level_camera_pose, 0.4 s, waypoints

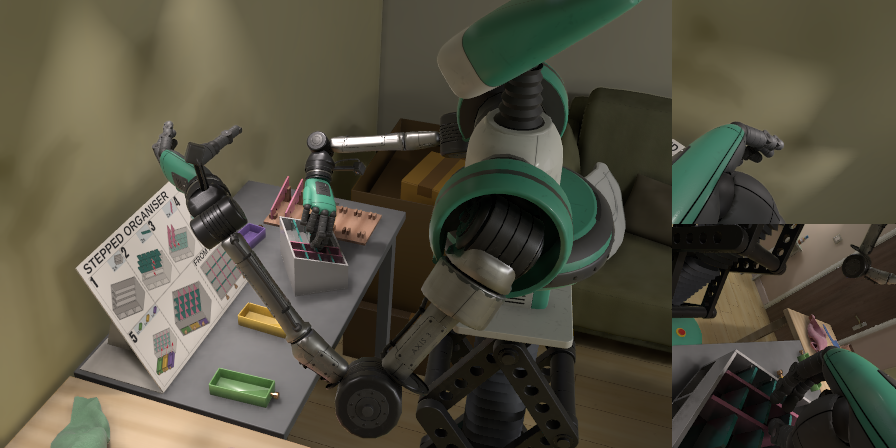R -34 1035 1501, -27 92 -30, 29 -22 -93, 12, tips 14 35 123, 24 62 125, 7 62 125, -10 40 66, -22 40 59. L -209 586 1158, 26 -17 95, 95 -13 -28, 96, tips 15 12 123, 21 -106 124, 4 -106 125, -13 -107 122, -28 -104 102. Base. Camera 1920, 1 55 84, 100 -1 0
R492759625473592470529478407012t500500500i500500500m500500500r500500500l500500500 L448647539526483595595487472096t500500500i500500500m500500500r500500500l500500500 B500500500

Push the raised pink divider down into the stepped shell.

R491758625474592470529477407019t502492503 L447647540526483595595487472096
